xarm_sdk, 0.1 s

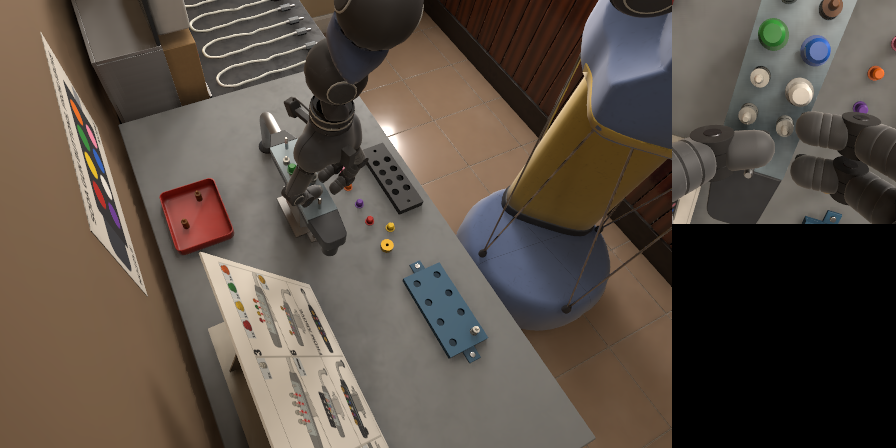R 582 -661 142, -3 -5 -100, -88 47 0, 11, tips 0 -17 159, 15 16 160, -15 15 160. Base. Camera 992 -527 769, -49 -12 -86, -34 94 6
arm.set_servo_cartesian([581.6, -660.7, 142.1, 179.9, -3.2, -117.9])
arm.set_gripper_position(61)
arm.move_thumb(0.0, -17.5, 158.5)
arm.move_index(15.2, 16.4, 159.9)
arm.move_middle(-15.2, 15.5, 159.7)
base.move(0.0, 0.0, 0.0)

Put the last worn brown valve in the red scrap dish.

arm.set_servo_cartesian([579.7, -662.4, 159.4, 179.4, -3.1, -111.3])
arm.set_gripper_position(62)
arm.move_thumb(0.0, -18.2, 158.5)
arm.move_index(15.2, 17.3, 160.5)
arm.move_middle(-15.2, 15.7, 159.2)
base.move(-0.1, 0.1, 0.0)
